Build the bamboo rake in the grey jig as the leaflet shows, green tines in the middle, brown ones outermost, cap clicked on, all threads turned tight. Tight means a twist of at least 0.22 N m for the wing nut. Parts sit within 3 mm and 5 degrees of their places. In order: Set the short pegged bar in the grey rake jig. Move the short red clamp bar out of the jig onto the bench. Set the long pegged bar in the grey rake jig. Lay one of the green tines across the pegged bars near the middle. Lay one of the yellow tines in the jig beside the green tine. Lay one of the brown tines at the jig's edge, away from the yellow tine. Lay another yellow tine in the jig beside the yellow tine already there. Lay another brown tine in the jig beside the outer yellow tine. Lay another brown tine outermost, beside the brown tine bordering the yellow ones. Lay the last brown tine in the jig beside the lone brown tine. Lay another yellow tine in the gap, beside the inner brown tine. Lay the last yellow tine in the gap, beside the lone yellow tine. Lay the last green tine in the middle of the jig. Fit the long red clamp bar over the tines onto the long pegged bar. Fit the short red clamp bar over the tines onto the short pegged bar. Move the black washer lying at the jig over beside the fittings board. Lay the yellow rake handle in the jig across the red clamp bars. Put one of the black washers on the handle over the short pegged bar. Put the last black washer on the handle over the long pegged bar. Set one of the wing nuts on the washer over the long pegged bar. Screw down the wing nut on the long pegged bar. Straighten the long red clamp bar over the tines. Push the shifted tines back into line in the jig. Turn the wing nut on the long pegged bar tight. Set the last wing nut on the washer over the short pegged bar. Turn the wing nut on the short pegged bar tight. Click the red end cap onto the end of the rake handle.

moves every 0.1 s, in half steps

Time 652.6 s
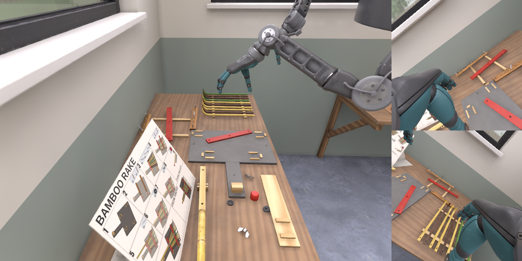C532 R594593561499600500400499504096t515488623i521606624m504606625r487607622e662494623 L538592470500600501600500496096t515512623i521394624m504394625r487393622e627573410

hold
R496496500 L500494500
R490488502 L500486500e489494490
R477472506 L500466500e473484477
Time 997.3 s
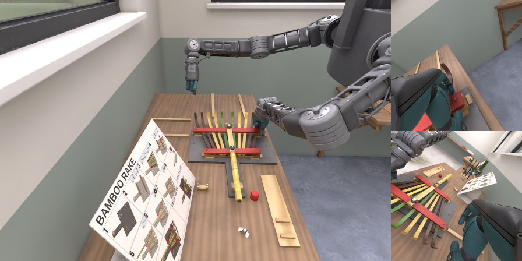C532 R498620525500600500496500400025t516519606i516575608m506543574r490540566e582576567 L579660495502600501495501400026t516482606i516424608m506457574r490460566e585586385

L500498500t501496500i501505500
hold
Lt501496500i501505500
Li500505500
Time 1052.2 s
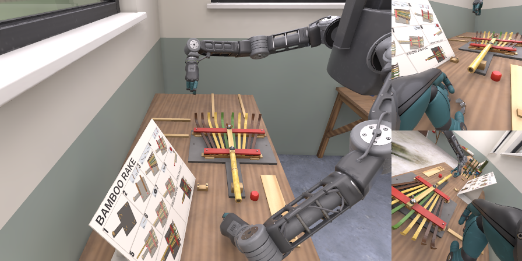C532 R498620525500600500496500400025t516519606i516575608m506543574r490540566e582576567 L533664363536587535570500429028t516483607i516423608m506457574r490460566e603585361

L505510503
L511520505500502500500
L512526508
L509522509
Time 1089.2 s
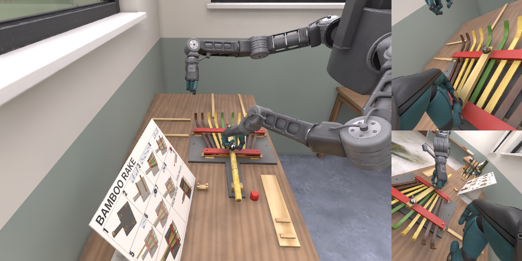C532 R498620525500600500496500400025t516519606i516575608m506543574r490540566e582576567 L538655456500600500577499437006t518468607i518438608m506456574r490460566e599583363

L499500502503574499500
L500500500500570500500
L501500503500568500500i500501499
L499500502500566500500
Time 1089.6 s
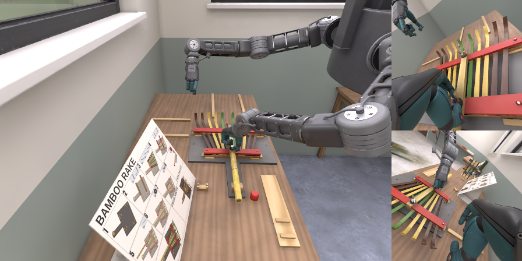C532 R498620525500600500496500400025t516519606i516575608m506543574r490540566e582576567 L537655456500600500538500408006t518468606i518438608m506456574r490460566e594574364

L499500502501568498500
L501500503501576498500t499499500
L501500503502582501500
L501500503502588501500
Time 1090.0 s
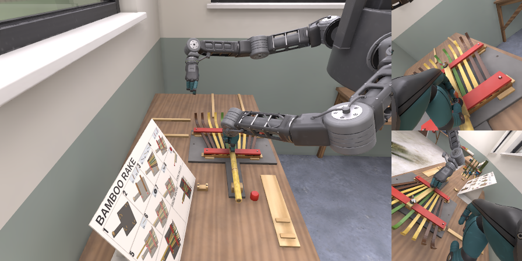C532 R498620525500600500496500400025t516519606i516575608m506543574r490540566e582576567 L537655456500600500486500401006t518468607i518438608m506456574r490460566e590577370

L501500503500592500500
L500500504500596500500e452504577
L501500503500590500500
L501498503500572500500i500502499
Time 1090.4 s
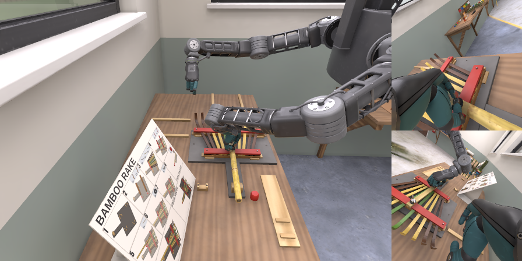C532 R498620525500600500496500400025t516519606i516575608m506543574r490540566e582576567 L538655456500600501430501429006t518468607i518438608m506456574r490460566e582579384

L501500503498548499500
L500500500497524501500
L500500500t499498499
hold
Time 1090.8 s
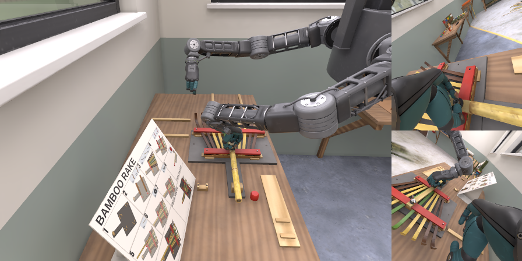C532 R498620525500600500496500400025t516519606i516575608m506543574r490540566e582576567 L538655457500600500420500441006t518468607i518439607m506456574r490460566e579579390

L499500502500500500500i500501500
hold
hold
L500500500500514500500
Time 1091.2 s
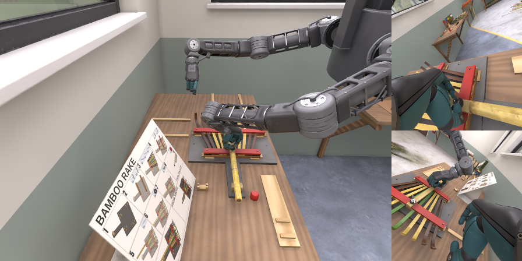C532 R498620525500600500496500400025t516519606i516575608m506543574r490540566e582576567 L538655457500600500419500441005t518468607i518439608m506456574r490460566e579579390

L502500501500532500500
L501500503499552502500t499498499
L501500503499566502500e477488558
L501500503500574500500
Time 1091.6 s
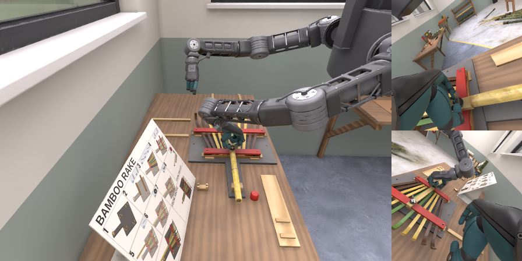C532 R498620525500600500496500400025t516519606i516575608m506543574r490540566e582576567 L538655457499600500403499476005t517468607i518439608m506456574r490460566e576578398

L501500503500574500500
L502502501498574499500
L502500501498574499500e489486544
L502500501500562500500i500500499
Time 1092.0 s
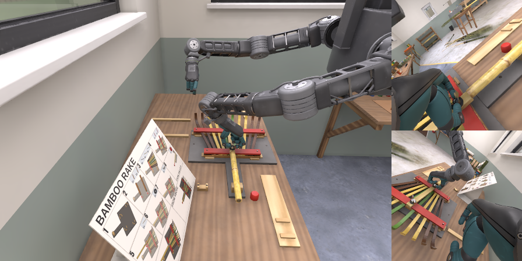C532 R498621525500600500496500400025t516519606i516575608m506543574r490540566e582576567 L538655457500600500404500527005t518467606i518439608m506456574r490460566e574577408

L502500501499544502500
L502500501499524502500t499499499
Li500501500
hold
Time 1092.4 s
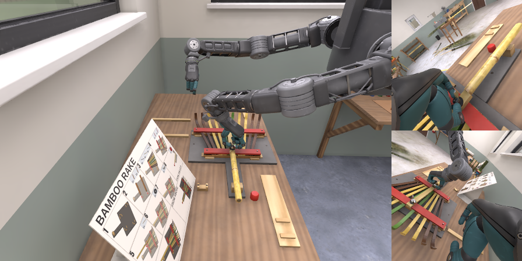C532 R498620525500600500496500400025t516519606i516575608m506543574r490540566e582576567 L538655457499600500409499541005t518467606i518438607m506456574r490460566e573575410

hold
L500498500500474500500t499501499i500499500
L499498502500446500500t499501500
L498498499500432500500t499501500e506508470
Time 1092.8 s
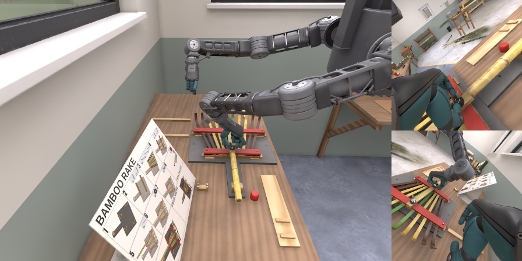C532 R498620525500600500496500400025t516519606i516575608m506543574r490540566e582576567 L538654457499600500402499518006t517468606i518438608m506456574r490460566e574576408

L498500499500432500500
L499496497500436500500
L501492498500438500500t501501500
L498484499500422500500e518498433
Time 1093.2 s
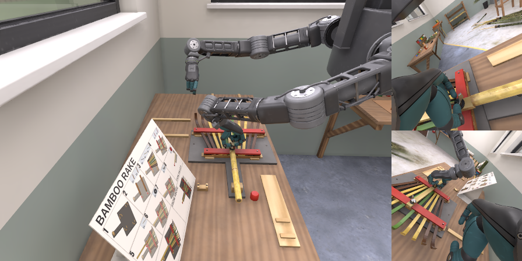C532 R498620525500600500496500400025t516519606i516575608m506543574r490540566e582576567 L538653457499600500404499472007t517469606i518438608m506456574r490460566e576578400

L498480499500404500500e526494414
L497480496500392500500e541494397
L500484496502390501500e548496397
L499490497502390501500e554492404
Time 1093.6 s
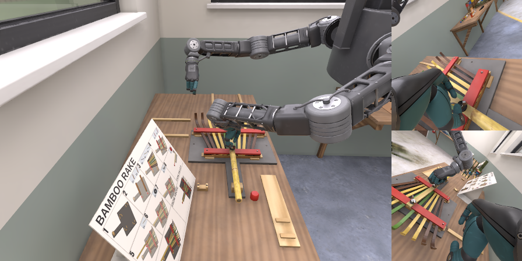C532 R498621525500600500496500400025t516519606i516575608m506543574r490540566e582576567 L537649456499600499450499413007t518469606i518438608m506456574r490460566e583577381

L501496498502392501500e552488416
L501500498502402501500
L501500498502412501500
L500498500502420501500
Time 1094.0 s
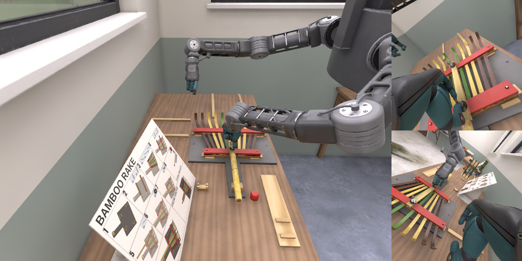C532 R498621525500600500496500400025t516519606i516575608m506543574r490540566e582576567 L537649456500600499515499401007t518469606i518438608m506456574r490460566e592574367

L502500501502426501500
L503500499501430498500e526514480
L503500499501430498500e536548487
L502502501500424500500e545578496
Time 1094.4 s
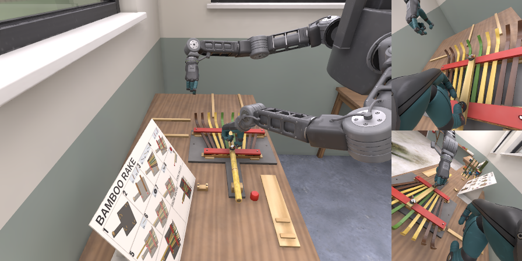C532 R498620525500600500496500400025t516519606i516575608m506543574r490540566e582576567 L538649456501600500561500421007t518469606i518438608m506456574r490460566e597576362

L500500500499416502500e545590509
L499500497499406502500
L499500497499396502500
L498504499499390502500
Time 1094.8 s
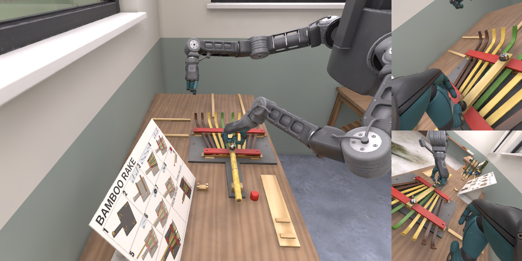C532 R498620525500600500496500400025t516519606i516575608m506543574r490540566e582576567 L538649455500600501597500476007t518469606i518438608m506456574r490460566e603592366

L500510500499388502500
L502516501498400499500
L504522502498422499500
L502522501497450501500
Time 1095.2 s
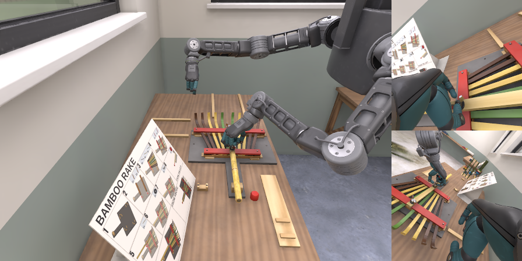C532 R498620525500600500496500400025t516519606i516575608m506543574r490540566e582576567 L538653456500600501592500539007t518469606i518438608m506456574r490460566e602604380

L503516499497476501500
L500510500498502499500t500499500i500501500r500500499
L498506499498526499500t500496499i500504499m500500498r500500498e498484477
L498504499500550500500t500499500i500501500m500501500r500500499
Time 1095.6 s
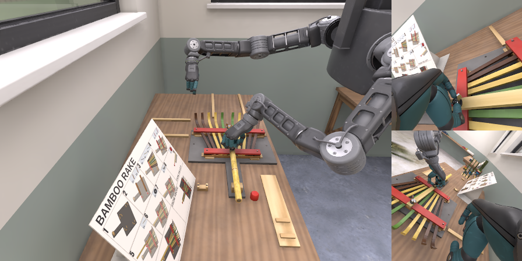C532 R498621525500600500496500400025t516519606i516575608m506543574r490540566e582576567 L538655456500600500594500533004t518467606i518439607m506456573r490460565e602605381

L499502497500572500500t500496499i500504499m500500499r500500499
L499502497501586498500t500501501i500499501m500500501r500500501
L498500499501590498500e509446437
L499500502500590500500
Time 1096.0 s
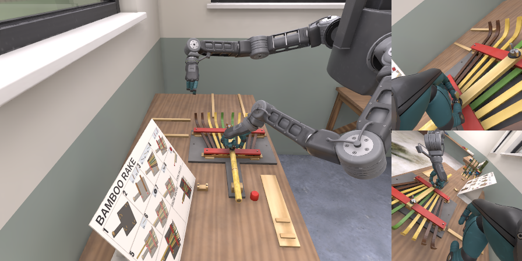C532 R498620525500600500496500400025t516519606i516575608m506543574r490540566e582576567 L538655456500600500597500475005t518468606i518439608m506457574r490460566e604597369

L499500502500590500500
L499500502503588499500
L499500502503582499500i500501499e478444482
L499500502503574499500t499500500
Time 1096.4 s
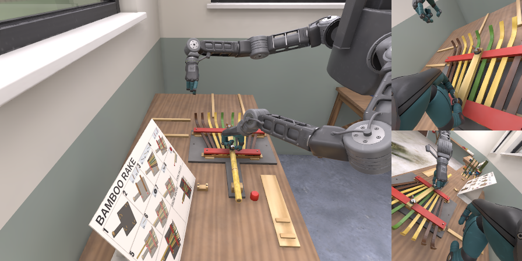C532 R498620525500600500496500400025t516519606i516575608m506543574r490540566e582576567 L537655456500600500565500424006t518468607i518438608m506457574r490460566e602586363

L499498502500562500500
L501498503500548500500t499499500
L499498502500528500500
L500500500
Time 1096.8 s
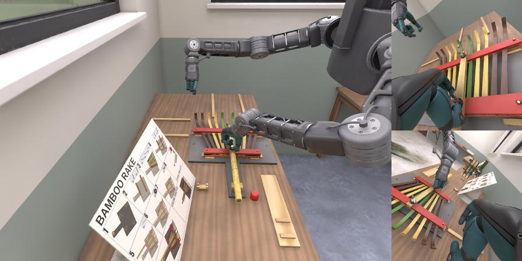C532 R498621525500600500496500400025t516519606i516575608m506543574r490540566e582576567 L537655456500600500542500409006t518468607i518438608m506457574r490460566e598581364

Lt499498499
hold
L500500500500504500500
L500500500500520500500i500501499
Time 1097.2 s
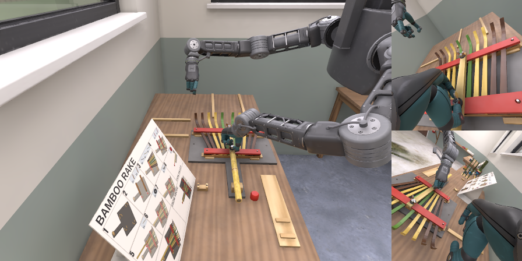C532 R498620525500600500496500400025t516519606i516575608m506543574r490540566e582576567 L537655456500600500540500408006t517468607i518438608m506457574r490460566e598581364

L499500502500540500500
L499500502500562500500t500498499i500502499
L499500502500576500500i500502500
L498498504500586500500
